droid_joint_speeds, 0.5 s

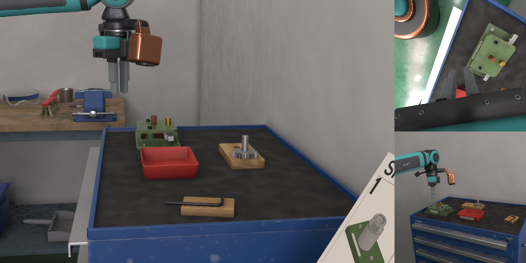R joints 12 -2 87 0 95 47, 619 -114 1103, 0 1 -100, 86 51 0, 16. Camera 494 -1310 1277, 25 94 -23, 97 -25 1

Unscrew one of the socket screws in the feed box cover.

[-0.01, 0.09, -0.08, -0.01, -0.01, 1.60, 0.85]
